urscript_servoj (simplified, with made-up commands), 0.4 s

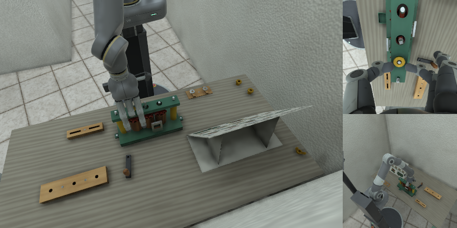R joints 7 36 -17 114 12 37 -40, 518 -176 202, 1 1 -100, 99 -14 1, 26, tips 0 -27 159, 30 95 176, 0 23 161, -30 94 176. Torso joints 878. Base. Camera 976 -217 781, -50 25 -83, 45 89 0
servoj([0.1197, 0.6356, -0.3023, 1.9969, 0.2064, 0.6451, -0.7059])
rq_move(211)
set_thumb([0.000, -0.027, 0.159])
set_index([0.030, 0.095, 0.176])
set_middle([0.000, 0.023, 0.161])
set_ring([-0.030, 0.094, 0.176])
set_torso([0.878])
set_base([0.000, 0.000, 0.0000])

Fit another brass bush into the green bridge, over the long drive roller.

servoj([-0.0231, 0.5345, -0.3406, 2.0370, 0.1412, 0.7139, -0.5812])
rq_move(197)
set_thumb([0.000, -0.030, 0.158])
set_index([0.030, 0.120, 0.161])
set_middle([0.000, 0.027, 0.160])
set_ring([-0.030, 0.120, 0.161])
set_base([0.000, 0.000, -0.0002])
